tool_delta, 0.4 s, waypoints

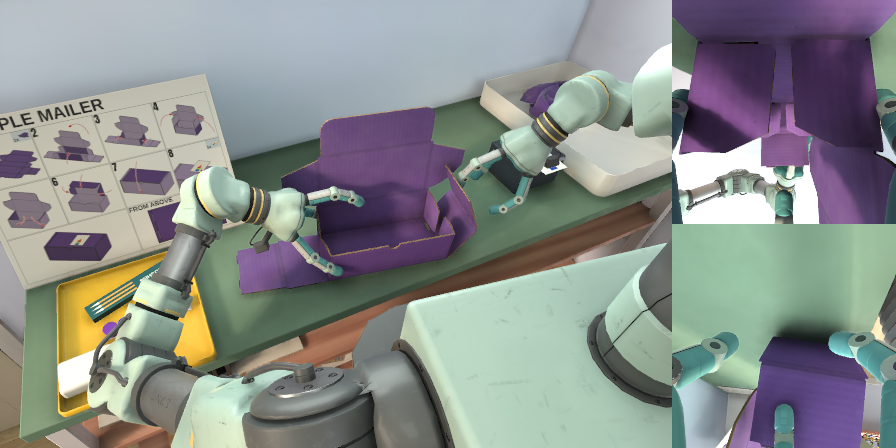R 283 572 642, -56 83 0, -21 -14 -97, 84, tips 0 -50 146, 43 25 147, -43 25 147. L 6 582 547, 84 51 20, -45 43 78, 136, tips 0 81 146, 71 -42 145, -55 -32 147. Base. Camera 665, 0 73 69, 100 0 0

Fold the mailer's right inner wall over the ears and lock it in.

R455520539498480494501t500499500i500500500m499500500 L500500500500500500485t500497501i497504502m500500500 B500500500
